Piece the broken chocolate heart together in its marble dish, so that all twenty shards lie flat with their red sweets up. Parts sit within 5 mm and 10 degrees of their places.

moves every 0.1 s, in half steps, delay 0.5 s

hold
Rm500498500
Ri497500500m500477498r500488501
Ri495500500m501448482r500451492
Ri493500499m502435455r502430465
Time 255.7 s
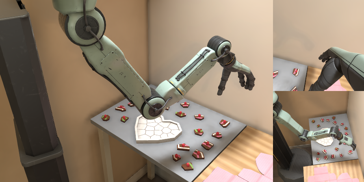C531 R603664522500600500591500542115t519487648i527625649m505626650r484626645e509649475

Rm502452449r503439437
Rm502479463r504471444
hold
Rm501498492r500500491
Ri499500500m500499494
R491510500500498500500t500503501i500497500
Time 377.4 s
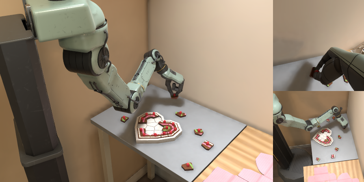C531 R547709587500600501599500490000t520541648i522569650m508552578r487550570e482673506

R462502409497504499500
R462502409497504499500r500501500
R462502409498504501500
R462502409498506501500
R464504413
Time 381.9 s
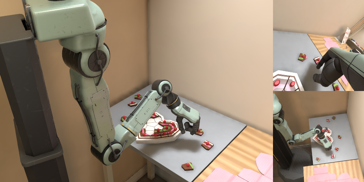C531 R558712506499600500597501475009t519536648i521577650m508552589r487549580e468690460

R510506497
hold
hold
hold
R505518511
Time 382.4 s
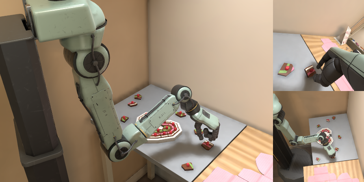C531 R574715498499600500597501474009t519536648i521577650m508552589r487549580e475689462

R508534520i500499500
R506532517t500504500i500496500
R503522505
R500512500i500495500
Rt500503500i500495500
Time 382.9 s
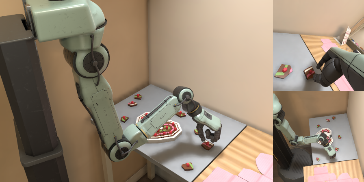C531 R576716499500600500597500474009t519536648i521577650m508552589r487549580e475689462

hold
R500502500t500503500i500495500
Rt500501500i500497499
Rt501505499i501494498m500500498r500500498
Rt501509497i501491496m500500496r500500496
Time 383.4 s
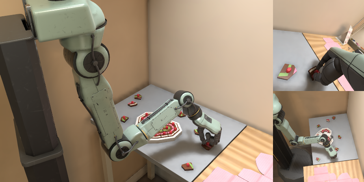C531 R577722501500600500597500474004t519539648i521572650m508552589r487549580e475689462

R500496500
R500490500t501510497i502490497m500500496r500500496
R500476500m500500496r500500497
R498466501m500500496r500500497
R489460505500492500500m500500496r500501497
R477462512500480500500
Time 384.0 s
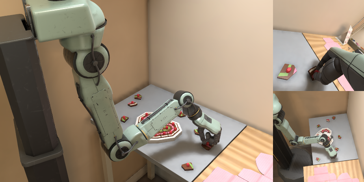C531 R576722501500600500597500474000t519541648i522569650m508552586r487549576e475689462

R458466519500466500500i501491497m500500496r500501497
R446472526500454500500
R440484528500448500500m500501497r500501497
R437494530500446500500
R437500530501444502500
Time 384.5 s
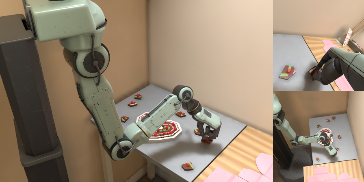C531 R575714502500600500598500479000t519541648i522568650m508552581r487549572e476689463

R437502530501444502500m500501499r500501499
R435502531501444502500
R435500531503444501500
R437500530503446501500
R437502530501446502500
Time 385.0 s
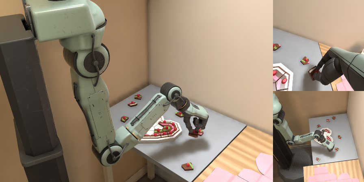C531 R559709509501600499597499524001t519541648i522568650m508553577r487551568e466690458

R437502530501444502500
R435500531501444502500
R435500531501444502500
R435502531501444502500
R437502530499444503500
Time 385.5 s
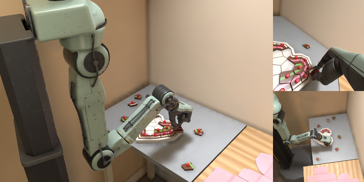C531 R540709518501600500568500573001t519541648i522568650m508554576r487552568e457691452

R437502530499444503500
R436500533502444504500
R438500532502446504500
R440504528499448503500
R446508526499452503500
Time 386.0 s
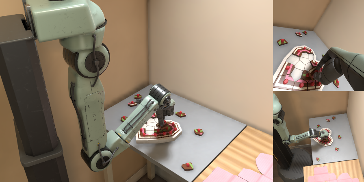C531 R524709526501600500526500596001t519541648i522568650m508554576r487552568e457690452

R459510521501464502500t502510497
R472512515501476502500
R482510509501486502500
R493506504501494502500
R498504501
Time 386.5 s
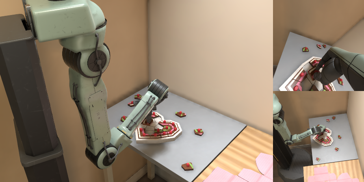C531 R505710535501600500472500596001t519541648i522568650m508554576r487552568e462691455

hold
hold
hold
R500510500500502500500
R501520502500504500500
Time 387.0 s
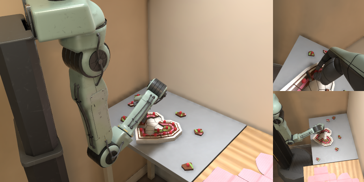C531 R501712537500600500460500592001t520541648i522568650m508554576r487552568e462690456

R501524502
R500522500
R498514501
R496506502500498500500t502508498i501493498
R498504501t500503499i500498499
Rt500499500i500501500
